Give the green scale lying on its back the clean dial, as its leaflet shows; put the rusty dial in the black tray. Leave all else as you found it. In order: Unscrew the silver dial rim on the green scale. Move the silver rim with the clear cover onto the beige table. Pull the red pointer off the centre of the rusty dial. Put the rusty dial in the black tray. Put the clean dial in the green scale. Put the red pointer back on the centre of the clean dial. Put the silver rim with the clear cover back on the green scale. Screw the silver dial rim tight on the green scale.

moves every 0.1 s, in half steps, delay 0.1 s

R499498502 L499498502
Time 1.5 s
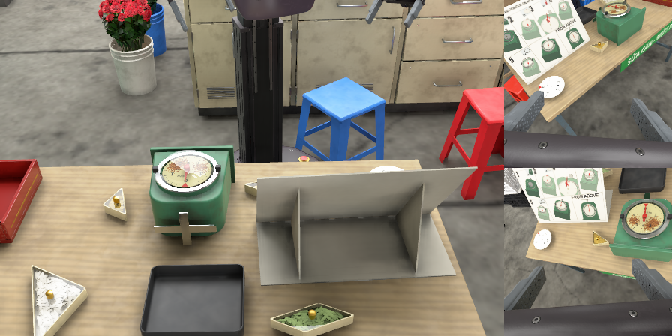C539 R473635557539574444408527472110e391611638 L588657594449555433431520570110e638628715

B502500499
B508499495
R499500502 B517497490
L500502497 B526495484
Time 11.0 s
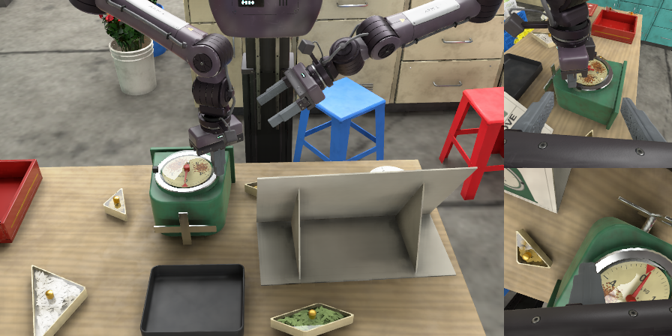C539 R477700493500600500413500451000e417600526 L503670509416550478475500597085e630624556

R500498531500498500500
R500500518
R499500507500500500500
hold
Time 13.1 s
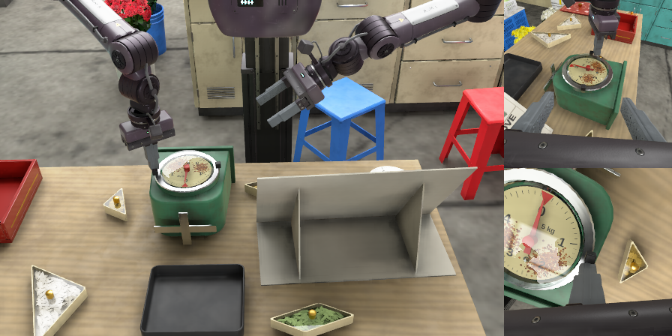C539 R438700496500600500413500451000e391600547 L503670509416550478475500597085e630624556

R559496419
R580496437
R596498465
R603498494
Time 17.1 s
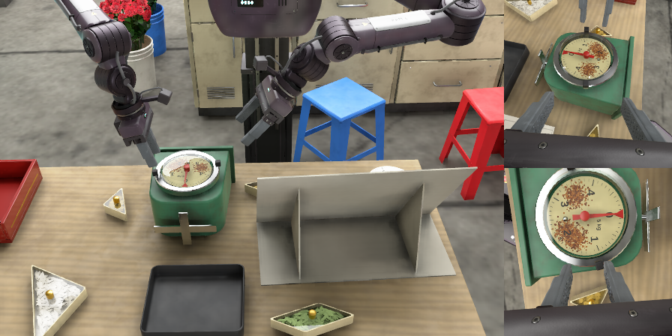C539 R440692498526597500499500400046e385599557 L489680504433574490488502599085e610626531

R510506503498500483531 L454532483503510468500
R509514502499500486500 L454532483503512468500
R506520502499500492500 L456536485504512470500
R506520502e507500488 L462540487503510474500
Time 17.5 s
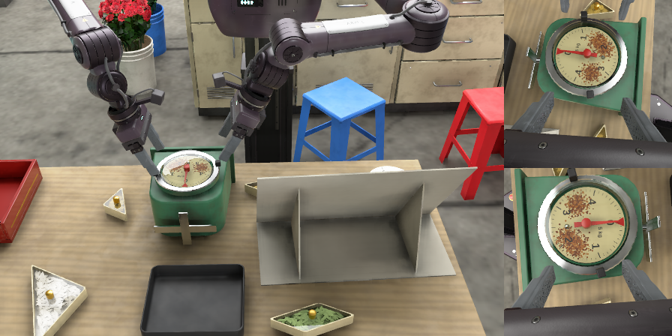C539 R442694498537593499499500400085e383602561 L478688500453588498497501600085e586623517

R506520502 L477542494501506483500
R506516502500500500500 L491538498
R505512504 L500532500498500499500
R505508504 L502524501
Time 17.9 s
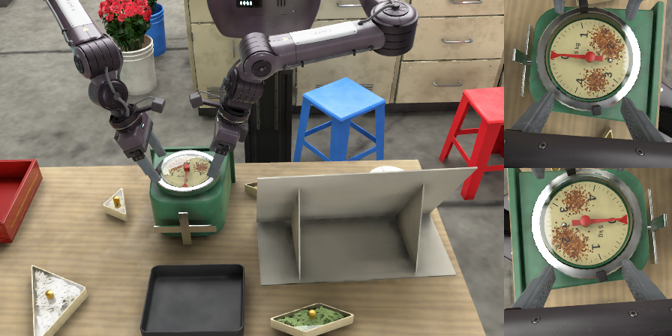C539 R442699498538593500500500400085e384603559 L473697498462593500501500600085e571622513

L500512503
L500502503
hold
R502498501
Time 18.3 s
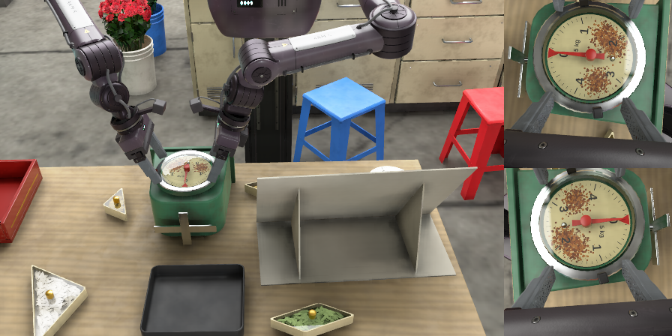C539 R442700498538593500499500400085e384603559 L472700498463593500501500600085e570624513

hold
hold
R504498501
R504496501 L503498503
hold
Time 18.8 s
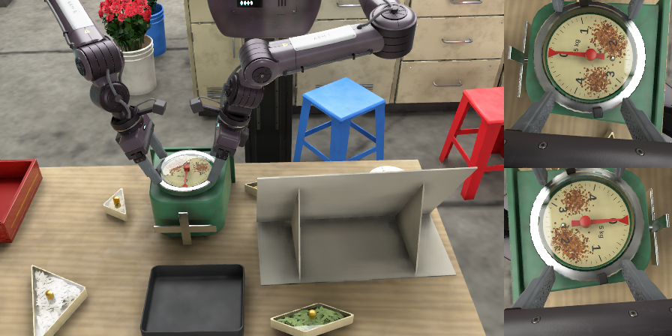C539 R443700498538593500499500400085e384603559 L473700498462593500501500600085e570624513

R503498503
hold
hold
R509498502 L497500500
R514498501 L492502501
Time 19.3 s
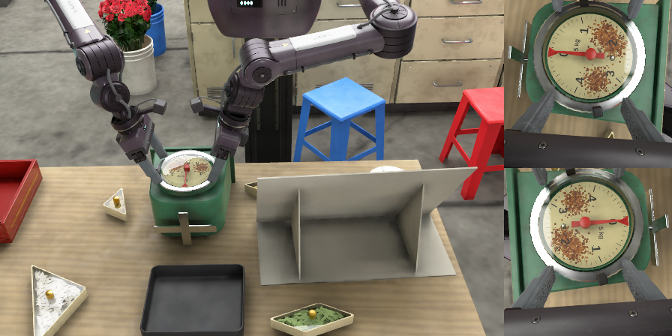C539 R443700498538593500499500400085e384603559 L473700498462593500501500600085e571624513

R516500503 L487500503
R516500503 L487498503
L490498502
R513500503501500498500
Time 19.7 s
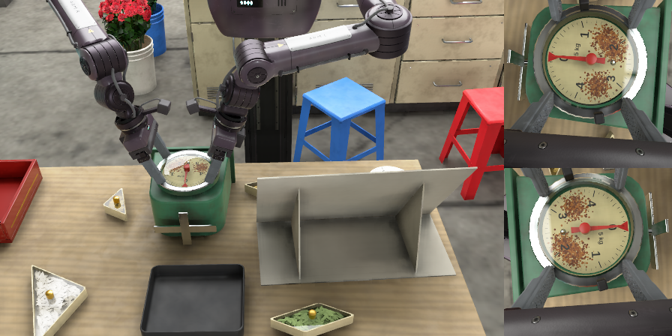C539 R445700498537593499499500400085e384603557 L471700498464593500501500600086e568624513

R513496503 L492494504
R513494503 L492492504
R510492503 L492490504
R510492503 L492490504
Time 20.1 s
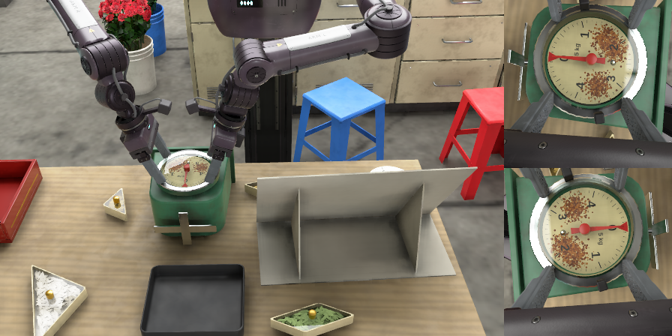C539 R445699498536593500499500400085e385603557 L471700498464593500501500600086e568624513

R512492505 L492490504
R513492503 L493490502
R512492502 L492490501
R512490502 L492488501
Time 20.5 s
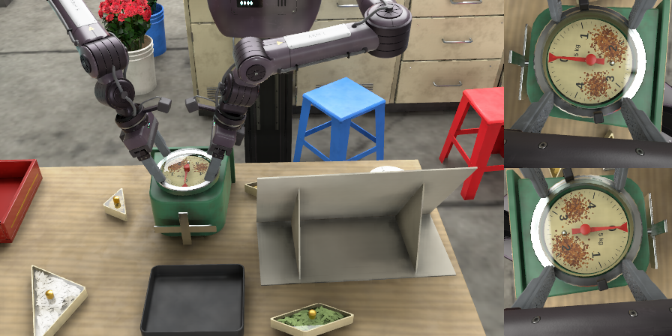C539 R445698498536593500498500400085e384603557 L471699498464593500501500600086e568623513

R512484502 L492482504
R512478505 L492474504
R510468503 L492466504
R512460502 L493458502
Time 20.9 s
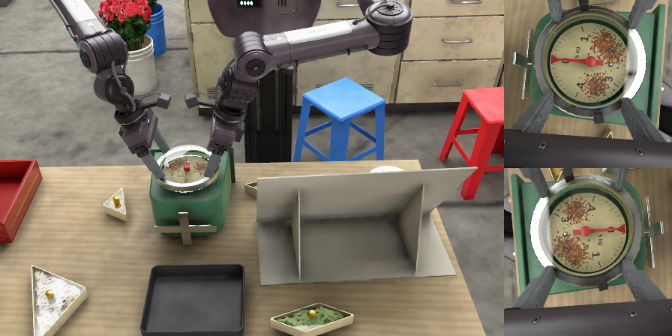C539 R445695498536593500499500400085e384602558 L471695498464593500501500600086e568622513

R512462502 L493460502
R510468503 L492466504
R510480503 L492480504
hold
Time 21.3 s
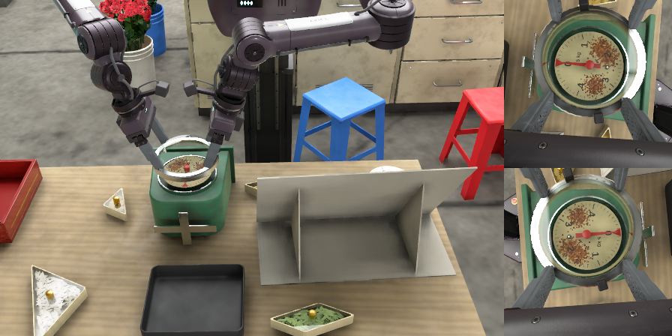C539 R445688498536593500499500400085e384600560 L471688498464593500501500600086e568618512

hold
R523494506 L505490507
R541488510 L522486511
R569482517 L549480516
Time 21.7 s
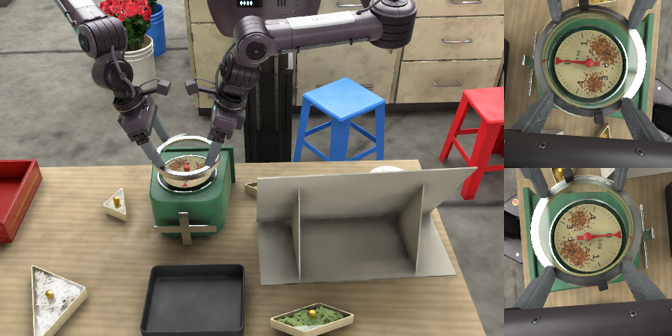C539 R447688498536593500499500400085e384600560 L473688498464593500501500600086e569618512

R592480524 L572478523
R605484526e527488458 L587482527
R611490529e532488451 L592488529
R614494528e537494445 L592494529
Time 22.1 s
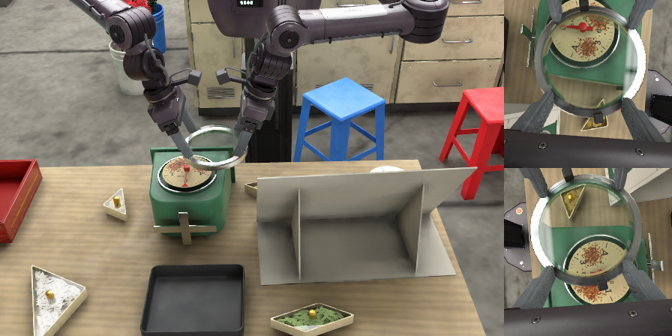C539 R464685503536593500498501400085e387598554 L491685503464593500500501600086e585617515

R611498529e545498441 L592498529
R611500529e549498440 L592500529
R614502528e560504436 L594502530
R614502528e570504436 L594504530
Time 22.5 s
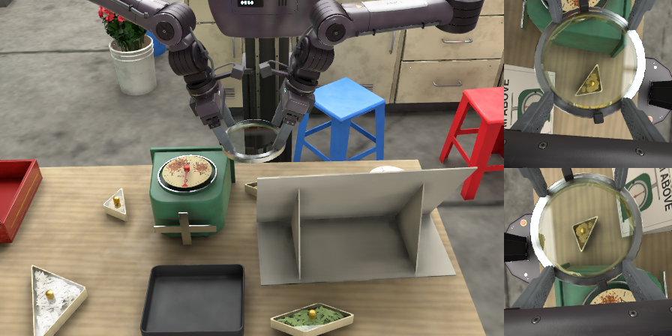C539 R487685508536593500498501400085e397597542 L513685508463593499501501600086e606617526

R614504528e575506440 L594508530
R609518527e581516442 L590520529
R602534527e581528448 L582538526
R588556523e574540457 L569558523
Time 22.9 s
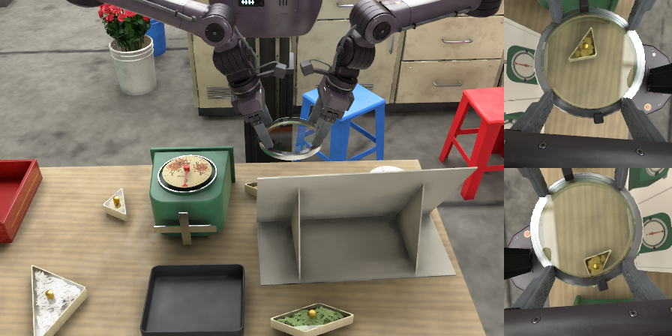C539 R509689514535594501499501400086e413598528 L535689514463593499501501600086e624616544

R573572518 L553574520
R555584514 L537588515
R542592511 L524594512
R535594508 L515594510
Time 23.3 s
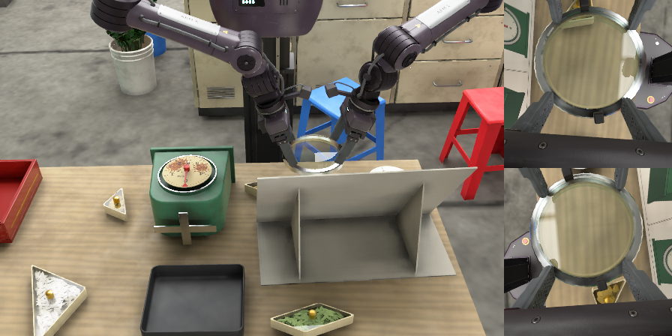C539 R522707517535593501499501400086e428608521 L548707517463593500500500600086e631619557

R532588508 L512590510
R525568507 L506570508
R519544505 L501548506
R512526505 L493528505
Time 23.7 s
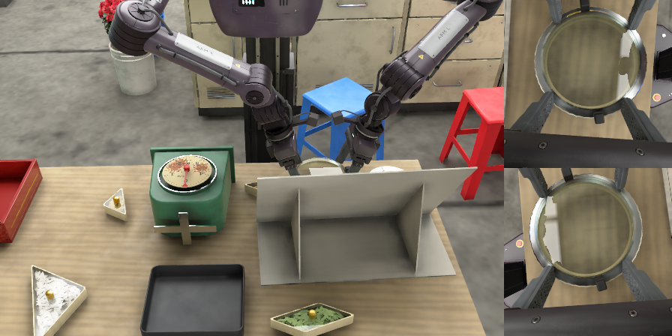C539 R526725518536593501499501400086e436621519 L552725518463593500500500600086e631624558

R507516504 L491516505
R500506503 L497506503
R493496502 L506496502
R486482501 L512480502
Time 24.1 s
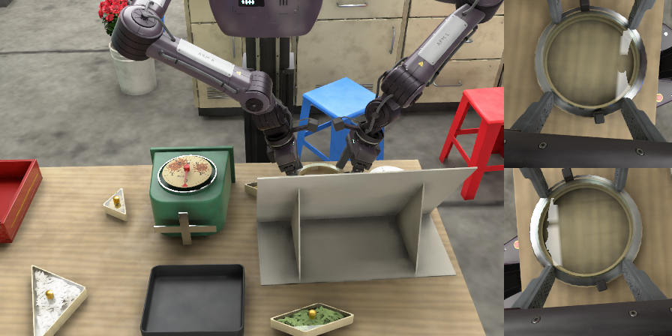C539 R526728519537593501499501400085e437624520 L553728518463593500501501600085e630626557

R483468502498500499500 L513468503
R486464501 L509466502
R493470502 L503470503
R499482502 L499482502
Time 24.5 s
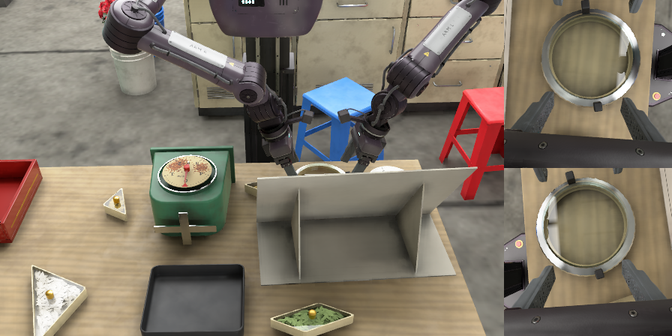C539 R524722519537593500499500400085e433620520 L555722518462593500501500600085e632623561

hold
L499498502
hold
hold
hold
